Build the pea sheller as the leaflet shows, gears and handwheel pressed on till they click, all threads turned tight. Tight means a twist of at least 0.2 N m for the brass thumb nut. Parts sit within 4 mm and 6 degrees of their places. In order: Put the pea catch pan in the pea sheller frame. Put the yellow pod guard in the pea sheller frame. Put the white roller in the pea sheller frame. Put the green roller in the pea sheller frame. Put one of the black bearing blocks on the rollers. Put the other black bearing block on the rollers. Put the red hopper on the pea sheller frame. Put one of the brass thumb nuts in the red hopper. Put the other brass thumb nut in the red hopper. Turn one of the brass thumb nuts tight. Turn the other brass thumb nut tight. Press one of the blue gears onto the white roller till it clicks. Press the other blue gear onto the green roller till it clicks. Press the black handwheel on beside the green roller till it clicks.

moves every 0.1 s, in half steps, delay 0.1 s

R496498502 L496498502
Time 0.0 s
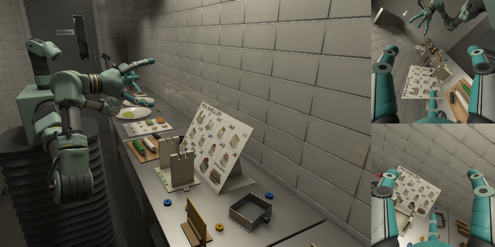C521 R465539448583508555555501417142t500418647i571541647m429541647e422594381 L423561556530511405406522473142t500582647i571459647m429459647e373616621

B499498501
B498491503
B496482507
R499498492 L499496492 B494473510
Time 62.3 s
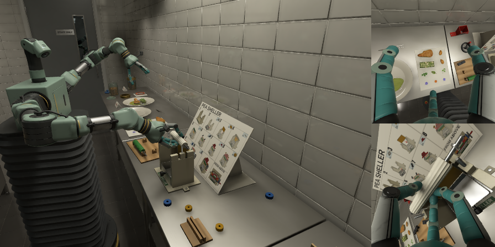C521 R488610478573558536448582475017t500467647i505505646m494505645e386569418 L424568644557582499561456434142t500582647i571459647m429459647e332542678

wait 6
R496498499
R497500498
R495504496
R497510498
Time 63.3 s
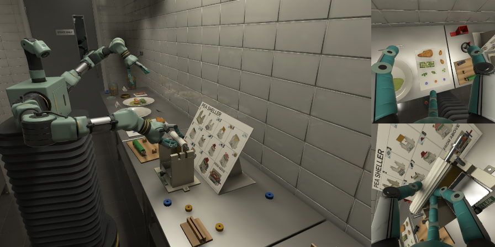C521 R488611478573558537448582475017t500467647i505505646m494505645e385569417 L424568644557582499561456434142t500582647i571459647m429459647e332542678

R496516499
R497520500
R497522500
R497518500
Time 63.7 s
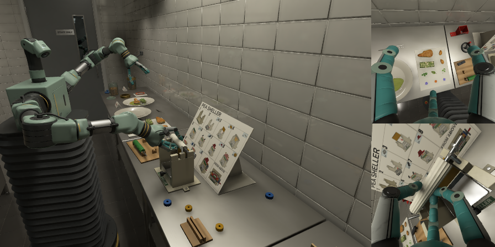C521 R487614477573558537448582475017t500467647i505505646m494505645e385570417 L424568644557582499561456434142t500582647i571459647m429459647e332542678

R497512500e508502506
Re508500506
R497500500
hold
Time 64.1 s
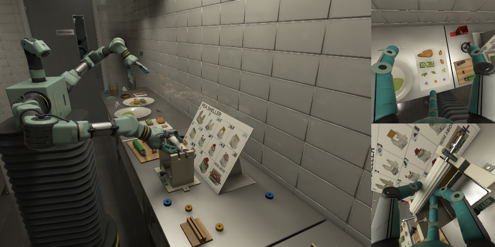C521 R488617477573558536448582475017t500467647i505505646m494505645e386571418 L424567644557582499561456434142t500582647i571459647m429459647e332542678

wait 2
R497500500
R497506500
R497514500
R496518502
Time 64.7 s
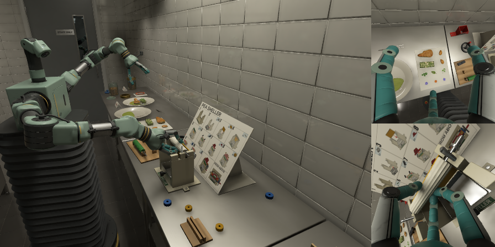C521 R487618477573558536448582475017t500467647i505505646m494505645e386572418 L424568644557582499561456434142t500582647i571459647m429459647e332542678

R496516502
R496514502
hold
R497500500
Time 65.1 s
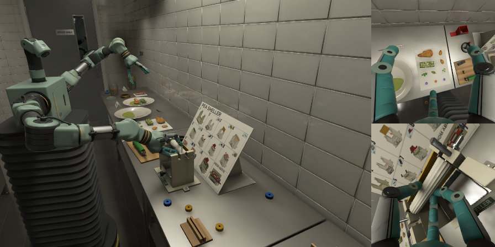C521 R487621477573558536448582475017t500467647i505505646m494505645e386573418 L424568644557582499561456434142t500582647i571459647m429459647e332542678

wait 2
Rt500511497i491493494m508494495
R496496499t500504498i506501498m494502499
Rt500497500i522510501m479511502
R494494498t500495500i527513501m474513502
R490494497t500494500i525513501m477512501
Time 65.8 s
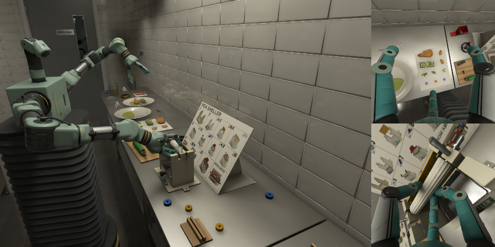C521 R487621477573558537448582475026t500466646i512508645m488509645e386573418 L424568644557582499561456434142t500582647i571459647m429459647e332542678

R485488494t500497500i512507500m488506500
R473478490i504502500m496502500
R459468484
R436456485496500505500
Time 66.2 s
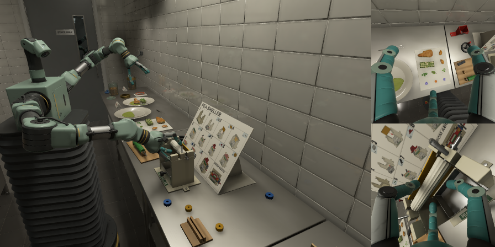C521 R485620476573558536448582475062t500461646i534520647m467519647e384573416 L424568644557582499561456434142t500582647i571459647m429459647e332542678

R414448491492500511500e454474471
R398446513488498519500e463464480
R389456541485498526500
R390476573483498532500
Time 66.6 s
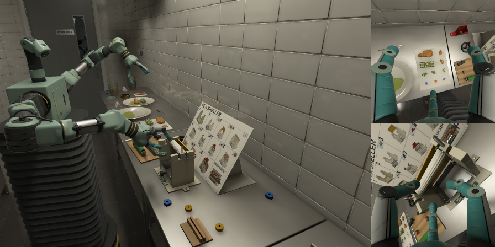C521 R472612475570563534444578472062t500461646i534519647m467519647e376569411 L424567644557582499561456434142t500582647i571459647m429459647e332541678

R397490597481498536500
R408506616480496537500
R418518626481496536500e593442583
R425530629481496536500
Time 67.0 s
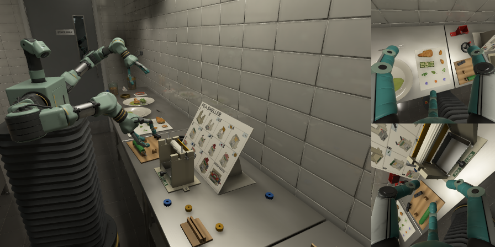C521 R454610489556578528430562464062t500461646i534519647m467519647e381562415 L424567644557582499561456434142t500582647i571459647m429459647e332542677

R430538630481498536500
R435546629481498536500
R439552627484498535500
R447556618485496534500e582494637
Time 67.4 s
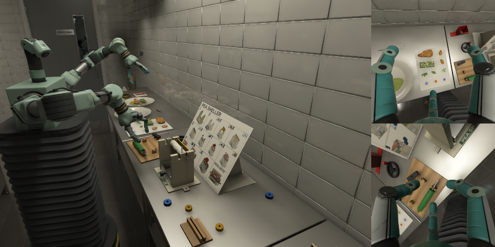C521 R441617512537591518420541457062t500461646i534519647m467519647e399553434 L424568644557582499561456434142t500582647i571459647m429459647e332542677

R451558606486496532500e569506632
R458554586488496526500
R465546566490498520500
R475534544494498515500
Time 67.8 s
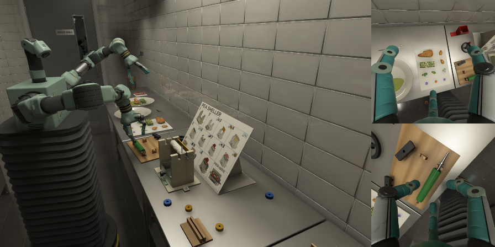C521 R431628531518598509415520452062t500461646i534519647m467519647e411553458 L424568645557582499561456434142t500582647i571459647m429459647e332542677

R484522525
R492512511499500504500
hold
hold
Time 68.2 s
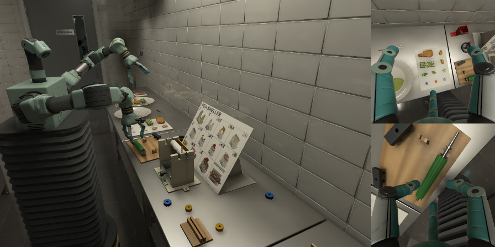C521 R428633537511599506414512451062t500461646i534519647m467519647e415556466 L424568645557582499561456434142t500582647i571459647m429459647e332542677

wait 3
R498498496
R499498494
hold
hold
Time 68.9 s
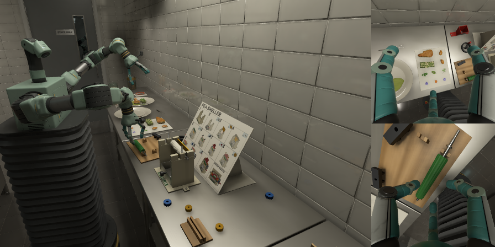C521 R428633537511599506414512451062t500461646i534519647m467519647e415556466 L424568645557582499561456434142t500582647i571459647m429459647e332542677

hold
R498504499
R500512497
R501524498
R504532498
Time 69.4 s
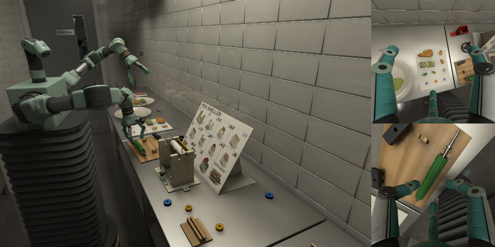C521 R428634537511599506414512451062t500461646i534519647m467519647e415557466 L424568644557582499561456434142t500582647i571459647m429459647e332542677

R503534500
R503534500
R502532501
R501530498500500500500
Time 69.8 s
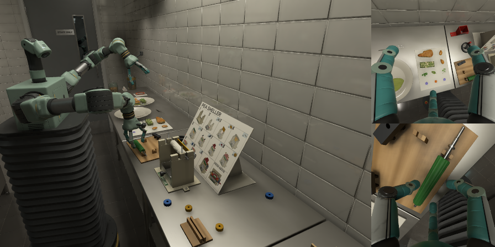C521 R429641538511599506414512451062t500461646i534519647m467519647e416562467 L424568644557582499561456434142t500582647i571459647m429459647e332542677

R498524499
R500516497
hold
R500502497
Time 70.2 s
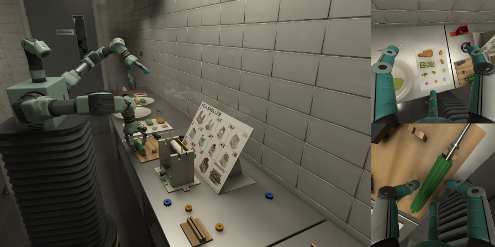C521 R429645538510599506414512451062t500461646i534519647m467519647e417564468 L424568644557582499561456434142t500582647i571459647m429459647e332542677

hold
R498498499
hold
Rt500504500i496498500m504498500
Rt500505500m505497500
Rt500505500i495497500m505497500
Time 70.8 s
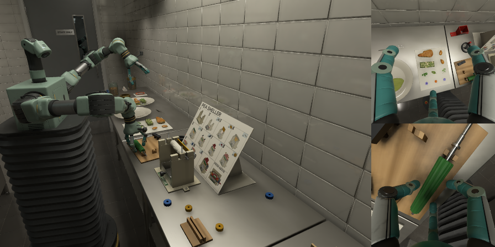C521 R429646538511599506414512451060t500462646i533519647m467519647e417565468 L424568644557582499561456434142t500582647i571459647m429459647e332542677

Rt500505500i495497500m505497500
Rt500505500i496497500m505497500
Rt500499500i495497500m505497500
Ri495497500m505497500
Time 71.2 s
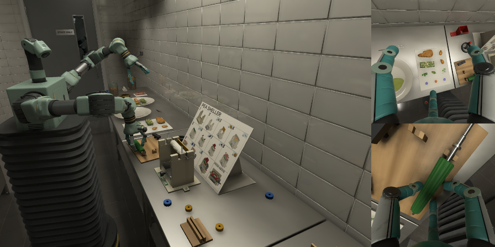C521 R429646538511599506414512451046t500468647i527515647m474515647e417565468 L424568644557582499561456434142t500582647i571459647m429459647e332542677

Ri495498500m505497500
Ri495498500m505497500
Ri495497500m505497500
Ri496497500m505497500
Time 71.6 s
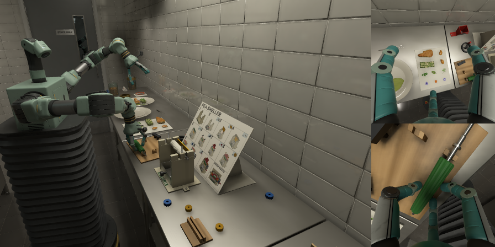C521 R429646538511599506414512451039t500466647i521513647m480512647e417565468 L424568644557582499561456434142t500582647i571459647m429459647e332542677

Ri495497500m505497500
Ri495497500m505497500
Ri495497500m505497499
Ri495497499m506497499
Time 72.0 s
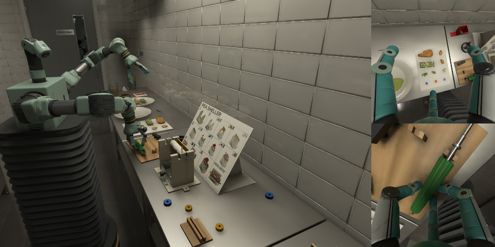C521 R429646538511599506414512451031t500466646i516509647m485509647e417565468 L424568644557582499561456434142t500582647i571459647m429459647e332542677

Ri495497499m501499499
Ri495497500
Rm499500500
Ri495497499
